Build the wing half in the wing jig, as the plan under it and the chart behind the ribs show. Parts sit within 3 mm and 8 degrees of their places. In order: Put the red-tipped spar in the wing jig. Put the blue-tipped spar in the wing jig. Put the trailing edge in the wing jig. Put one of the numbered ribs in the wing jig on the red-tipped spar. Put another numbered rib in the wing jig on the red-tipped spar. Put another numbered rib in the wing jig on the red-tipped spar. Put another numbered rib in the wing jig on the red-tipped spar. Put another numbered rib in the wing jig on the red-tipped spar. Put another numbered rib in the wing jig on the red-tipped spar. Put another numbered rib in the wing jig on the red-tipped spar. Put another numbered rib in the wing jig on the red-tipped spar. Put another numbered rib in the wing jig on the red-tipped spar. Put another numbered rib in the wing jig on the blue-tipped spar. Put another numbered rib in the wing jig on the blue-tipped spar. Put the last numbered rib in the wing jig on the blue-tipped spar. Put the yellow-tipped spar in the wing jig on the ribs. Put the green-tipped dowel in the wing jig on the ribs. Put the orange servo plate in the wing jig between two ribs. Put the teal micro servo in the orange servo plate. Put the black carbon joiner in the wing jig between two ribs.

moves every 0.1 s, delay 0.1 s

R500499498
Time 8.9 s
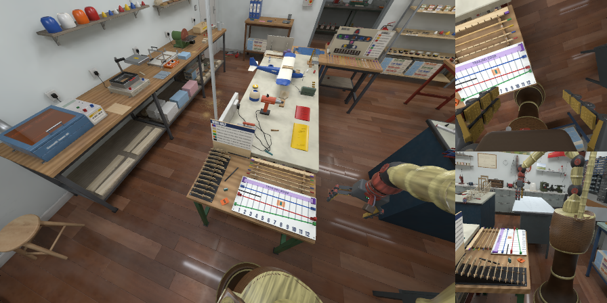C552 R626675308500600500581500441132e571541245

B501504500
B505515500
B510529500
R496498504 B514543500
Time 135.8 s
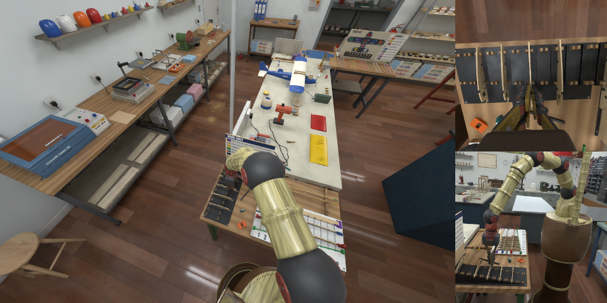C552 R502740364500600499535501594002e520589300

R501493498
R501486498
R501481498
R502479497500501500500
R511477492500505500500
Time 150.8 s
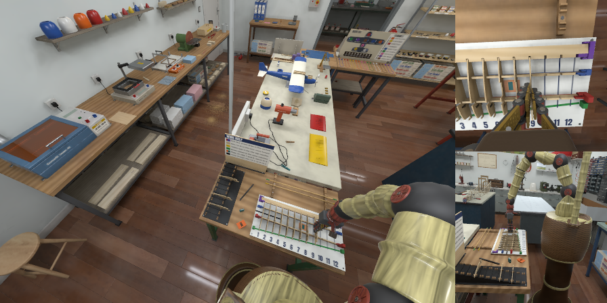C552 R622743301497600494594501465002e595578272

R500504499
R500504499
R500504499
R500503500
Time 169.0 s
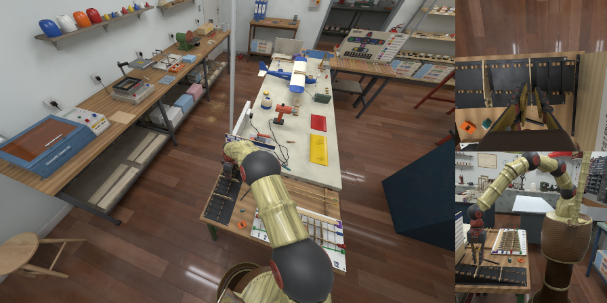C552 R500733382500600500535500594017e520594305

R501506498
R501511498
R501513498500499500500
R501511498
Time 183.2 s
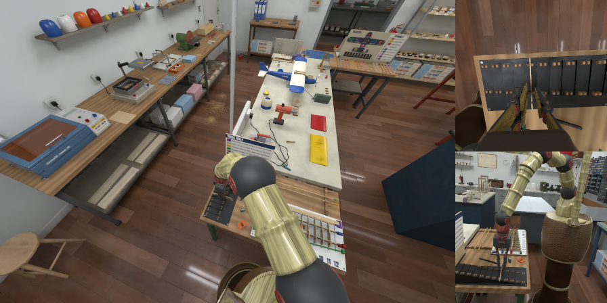C552 R489740351500600500535500594017e512585294

R501514499
R501512498
R501506498
hold
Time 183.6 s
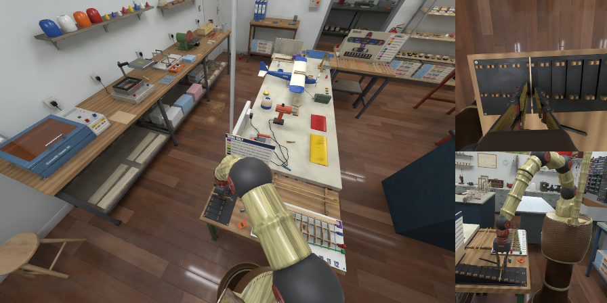C552 R489745351500600500535500594017e511589295

hold
R500498499
R500499499500500500483
hold
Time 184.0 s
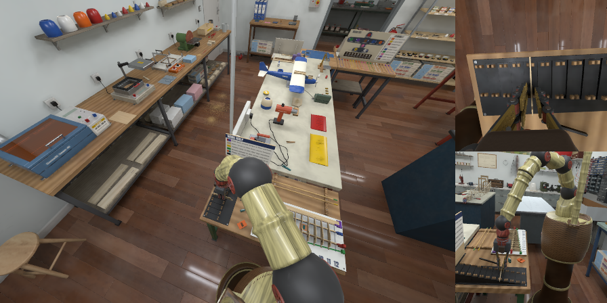C552 R489745351500600500535500594017e511589296

hold
hold
hold
hold
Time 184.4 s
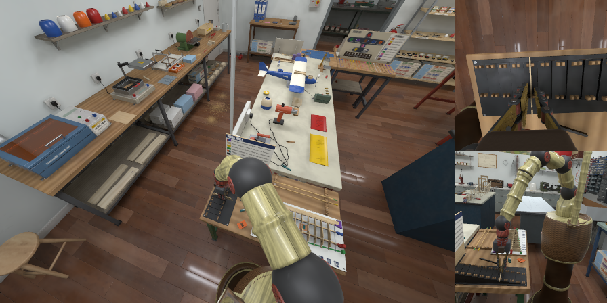C552 R489745351500600500535500594007e511589296

hold
hold
hold
hold
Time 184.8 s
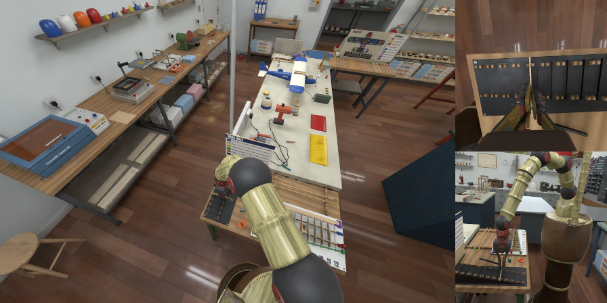C552 R489745351500600500535500594002e511589296

R500492498
R500486498
R501482498
R505482497500501500500
R515483493500504500500
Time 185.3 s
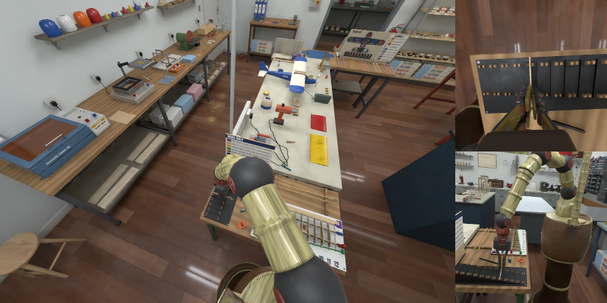C552 R489740351500600500535500594002e512584294

R527483490500507500500
R540489484499511500500
R548494481499513500500
R552498480499514500500
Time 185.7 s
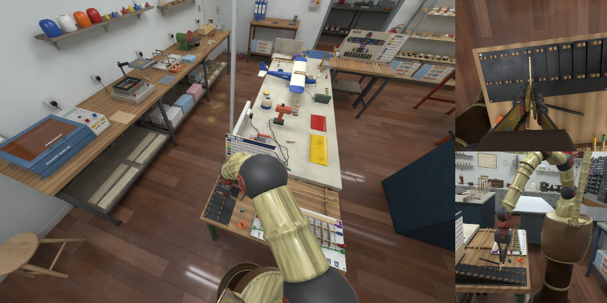C552 R499735347500600500544501590002e519579291

R552498480499514499500
R552499480499515499500
R552499479499515499500
R552499479499514499500
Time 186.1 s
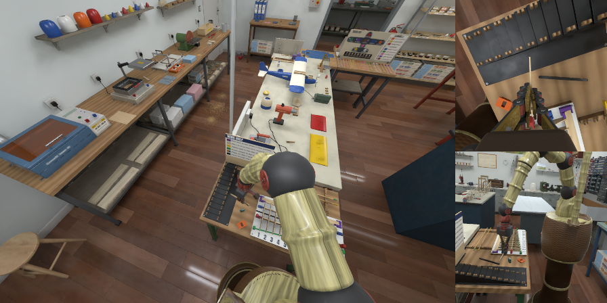C552 R520735340499600499561502579002e530575289

R552499480499514499500
R552499480499515499500
R552499480500515499500
R553498480500514499500
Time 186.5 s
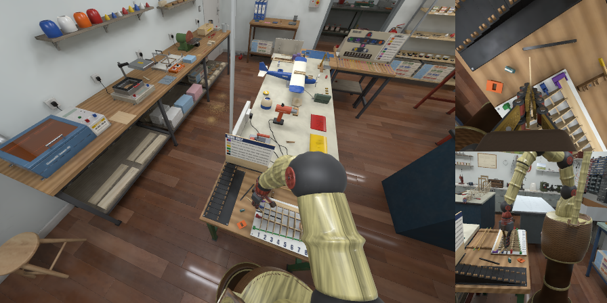C552 R542736331498600497577503564002e543572287

R553498479499514499500
R552499479499514499500
R552500479499515499500
R552499480499515499500
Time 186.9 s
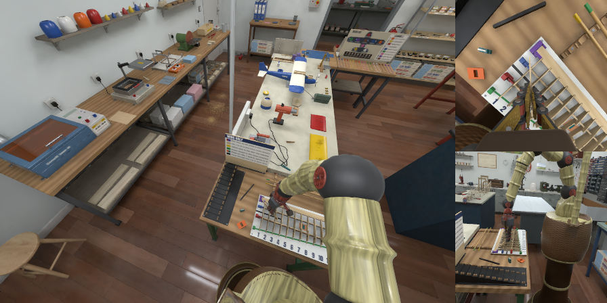C552 R563736323498600497588503547002e557570283

R553498481499514498500
R553498481499514498500
R553498480499514498500
R553498480499515499500
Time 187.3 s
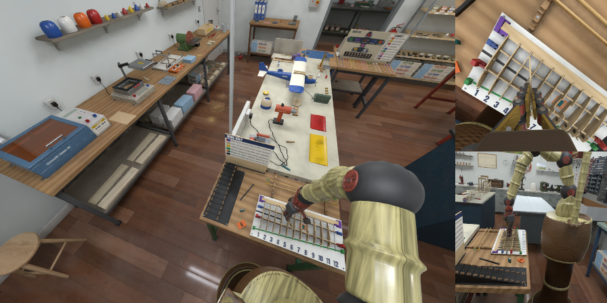C552 R587736314498600497597503525002e574570277

R553499480499515499500
R553499480499514499500
R553499480499514498500
R553498481499514498500
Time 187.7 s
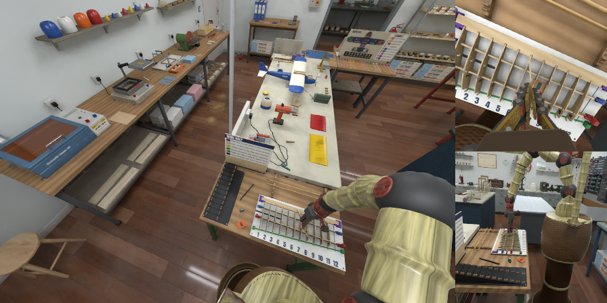C552 R606736307497600496600503506002e584571273

R553498480498514498500
R553499480498514499500
R553499481499515499500
R551500481499514498500
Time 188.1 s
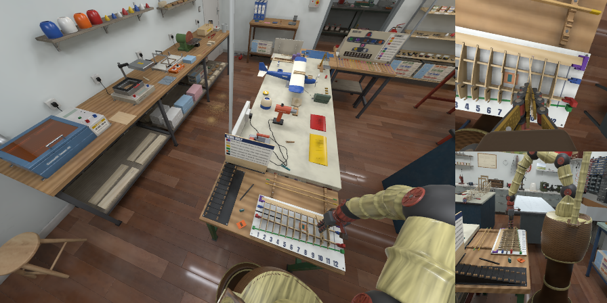C552 R630736298497600495598502483002e599575266

R547502483499513498500
R535508487499509499500
R522513492499506499500
R510513497
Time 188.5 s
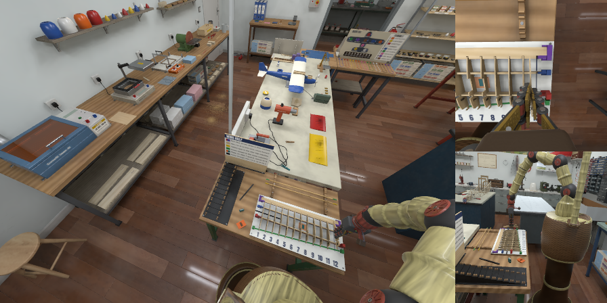C552 R647739292496600494594502467002e607580263

R502509499
R498504500
hold
hold
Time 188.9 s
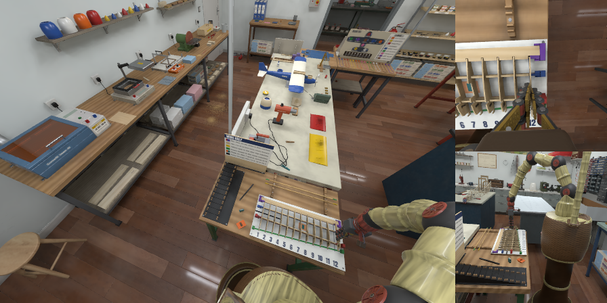C552 R648743291497600494594501466002e609582263

hold
hold
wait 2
R498498500
hold
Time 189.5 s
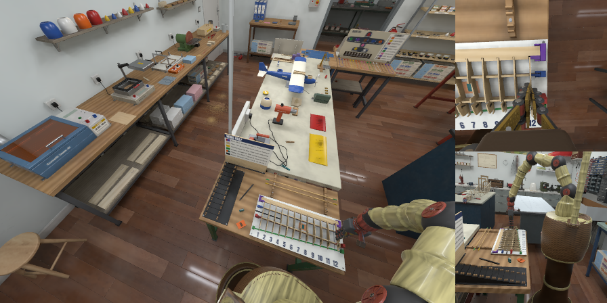C552 R648743291497600494594501466002e609583263

hold
hold
R499501499
R499503499
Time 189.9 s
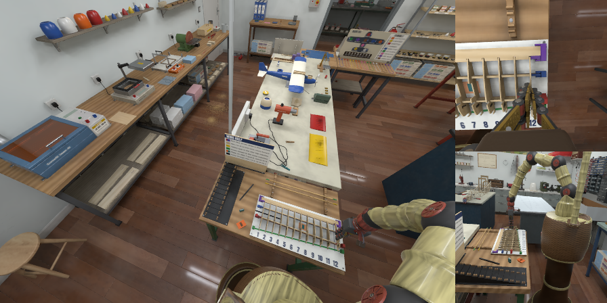C552 R648743291497600494594501466002e609583264

R499504499
R499504499
R499504500
R499503501
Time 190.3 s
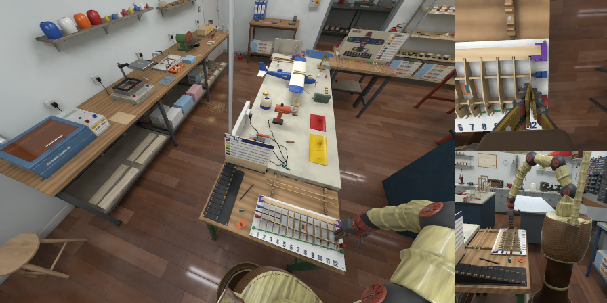C552 R648745291497600494594501466002e609584264

R499503500501500499500
R499504499502501499500
R498505498504500499500
R499504498505500499500
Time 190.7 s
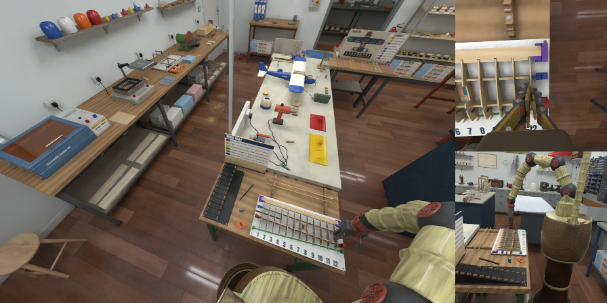C552 R648747291498600496594500465002e610585264

R499502497503500499500
hold
hold
R499500500500500500500
hold
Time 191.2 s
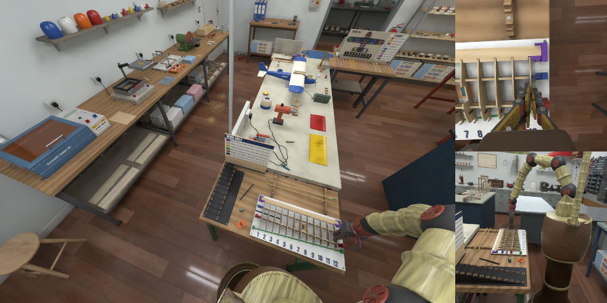C552 R648748291499600500594501465002e611585263

hold
R499500500500500500511
hold
hold
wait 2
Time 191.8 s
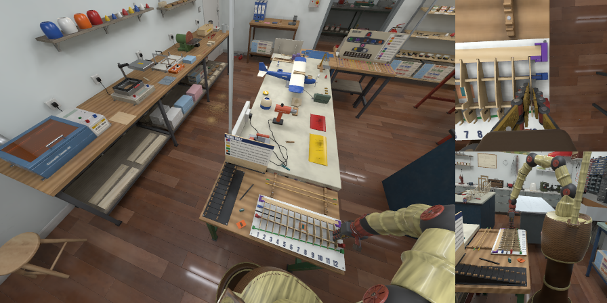C552 R648749291499600500594501465011e611586263

hold
hold
hold
hold
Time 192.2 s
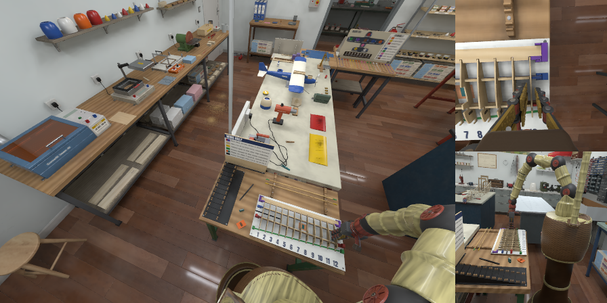C552 R648749291499600500594501465017e610586263

R499494499
R499488499
R498478501500499500500
R497471504500497500497
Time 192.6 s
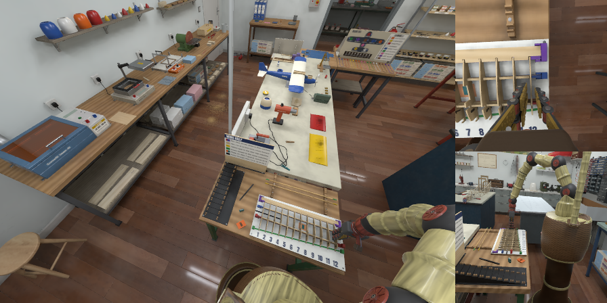C552 R648746291499600500594501465017e610584262

R494473511500493499500
R491482517500488500500
R488492523500485500500
R487497527500483500500
